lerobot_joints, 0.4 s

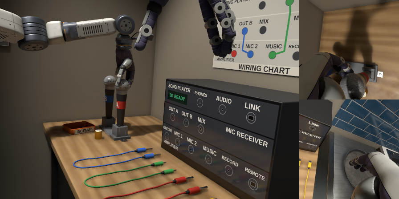R joints 90 14 -69 82 -127 93 -120, 643 -1 350, 0 0 -100, 100 0 0, 96, tips 15 -12 123, 21 106 124, 4 106 125, -13 107 122, -28 104 102. L joints 65 65 -47 62 61 -100 56, 526 600 214, -23 -40 -89, -31 -83 46, 46, tips 15 -15 124, 24 -77 126, 6 -77 125, -10 -43 56, -22 -41 51. Torso joints 750. Camera 583 -385 334, 5 98 -17, 100 -4 6
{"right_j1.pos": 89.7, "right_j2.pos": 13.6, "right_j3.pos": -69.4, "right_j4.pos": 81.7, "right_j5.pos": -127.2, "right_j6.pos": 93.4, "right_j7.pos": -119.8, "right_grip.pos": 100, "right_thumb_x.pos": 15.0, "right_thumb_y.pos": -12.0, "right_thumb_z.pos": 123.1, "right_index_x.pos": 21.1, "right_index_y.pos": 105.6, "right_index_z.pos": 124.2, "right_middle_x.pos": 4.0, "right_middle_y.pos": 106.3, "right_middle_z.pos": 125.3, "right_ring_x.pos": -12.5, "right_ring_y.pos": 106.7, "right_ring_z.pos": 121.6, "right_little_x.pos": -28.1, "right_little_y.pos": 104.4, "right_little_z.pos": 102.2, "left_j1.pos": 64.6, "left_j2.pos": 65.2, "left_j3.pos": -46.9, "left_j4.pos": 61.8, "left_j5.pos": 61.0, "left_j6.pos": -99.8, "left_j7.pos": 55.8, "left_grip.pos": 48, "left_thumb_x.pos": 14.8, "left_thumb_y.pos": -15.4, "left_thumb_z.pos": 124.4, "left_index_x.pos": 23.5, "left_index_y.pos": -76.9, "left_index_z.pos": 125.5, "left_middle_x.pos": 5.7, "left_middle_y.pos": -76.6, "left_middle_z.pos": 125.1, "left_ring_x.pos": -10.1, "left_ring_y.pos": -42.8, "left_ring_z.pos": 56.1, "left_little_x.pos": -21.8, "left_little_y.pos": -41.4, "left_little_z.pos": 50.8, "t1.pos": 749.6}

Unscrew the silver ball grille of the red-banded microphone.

{"right_j1.pos": 89.8, "right_j2.pos": 13.6, "right_j3.pos": -69.4, "right_j4.pos": 81.7, "right_j5.pos": -127.2, "right_j6.pos": 93.4, "right_j7.pos": -119.8, "right_grip.pos": 100, "right_thumb_x.pos": 14.9, "right_thumb_y.pos": -12.0, "right_thumb_z.pos": 123.1, "right_index_x.pos": 21.1, "right_index_y.pos": 105.6, "right_index_z.pos": 124.3, "right_middle_x.pos": 3.9, "right_middle_y.pos": 106.3, "right_middle_z.pos": 125.3, "right_ring_x.pos": -12.6, "right_ring_y.pos": 106.7, "right_ring_z.pos": 121.6, "right_little_x.pos": -28.1, "right_little_y.pos": 104.3, "right_little_z.pos": 102.2, "left_j1.pos": 62.9, "left_j2.pos": 64.2, "left_j3.pos": -43.0, "left_j4.pos": 61.5, "left_j5.pos": 60.9, "left_j6.pos": -110.0, "left_j7.pos": 107.8, "left_grip.pos": 33, "left_thumb_x.pos": 17.4, "left_thumb_y.pos": -38.4, "left_thumb_z.pos": 119.5, "left_index_x.pos": 22.3, "left_index_y.pos": -65.0, "left_index_z.pos": 123.5, "left_middle_x.pos": 5.6, "left_middle_y.pos": -66.1, "left_middle_z.pos": 122.3, "left_ring_x.pos": -10.2, "left_ring_y.pos": -43.0, "left_ring_z.pos": 56.0, "left_little_x.pos": -21.4, "left_little_y.pos": -41.4, "left_little_z.pos": 50.7, "t1.pos": 749.2}
